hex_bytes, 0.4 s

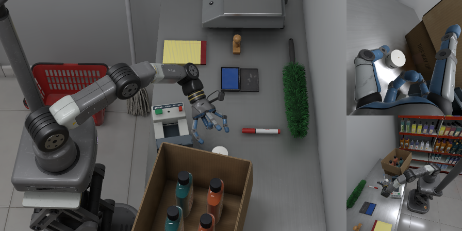R 68 1661 1058, 39 45 -80, -90 0 -43, 82, tips 0 -48 123, 93 0 111, 0 48 123, 17 0 79. Camera 1757, -4 82 57, 100 4 0

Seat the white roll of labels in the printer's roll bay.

7157EF93E80080080058E800800800800800800800800800800800800
